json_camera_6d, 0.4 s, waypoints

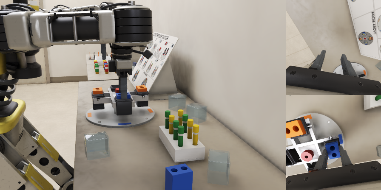R -67 -5 959, 0 96 28, 20 27 -94, 33. L -151 -171 1292, 0 96 28, 91 11 -39, 46. Base. Camera 367, 0 -96 -28
{"right": {"position": [-0.067, -0.005, 0.959], "rotation": [0.980, -0.059, 0.190, 0.198, 0.271, -0.942], "gripper": 0.033}, "left": {"position": [-0.151, -0.171, 1.292], "rotation": [0.404, -0.251, 0.880, 0.915, 0.112, -0.388], "gripper": 0.046}, "base": [0.000, 0.000, 0.000]}

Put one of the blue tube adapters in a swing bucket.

{"right": {"position": [-0.067, -0.004, 0.960], "rotation": [0.982, -0.056, 0.181, 0.190, 0.272, -0.943], "gripper": 0.048}, "left": {"position": [-0.151, -0.171, 1.292], "rotation": [0.404, -0.251, 0.880, 0.915, 0.112, -0.388], "gripper": 0.046}, "base": [0.000, 0.000, 0.000]}
